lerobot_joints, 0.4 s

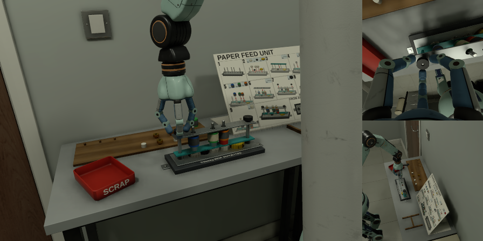R joints -22 24 113 -5 36 160, 402 167 105, 0 0 -100, -70 -72 0, 34, tips 0 -25 147, 22 12 146, -22 13 147. Torso joints 271. Base. Camera -199 371 357, 89 -31 -34, -36 -93 -7
{"j1.pos": -21.9, "j2.pos": 24.1, "j3.pos": 112.8, "j4.pos": -5.3, "j5.pos": 35.8, "j6.pos": 160.3, "grip.pos": 24, "thumb_x.pos": 0.0, "thumb_y.pos": -25.1, "thumb_z.pos": 146.7, "index_x.pos": 21.9, "index_y.pos": 12.4, "index_z.pos": 146.4, "middle_x.pos": -21.8, "middle_y.pos": 12.5, "middle_z.pos": 146.9, "t1.pos": 271.2, "forward.pos": 0.0, "left.pos": 0.0, "turn_left.pos": 0.0}

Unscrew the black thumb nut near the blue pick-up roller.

{"j1.pos": -21.8, "j2.pos": 24.2, "j3.pos": 112.5, "j4.pos": -5.3, "j5.pos": 36.0, "j6.pos": 158.1, "grip.pos": 17, "thumb_x.pos": 0.0, "thumb_y.pos": -20.1, "thumb_z.pos": 146.7, "index_x.pos": 17.9, "index_y.pos": 10.4, "index_z.pos": 146.3, "middle_x.pos": -16.8, "middle_y.pos": 9.5, "middle_z.pos": 146.9, "t1.pos": 271.2, "forward.pos": -0.1, "left.pos": 0.1, "turn_left.pos": 0.0}
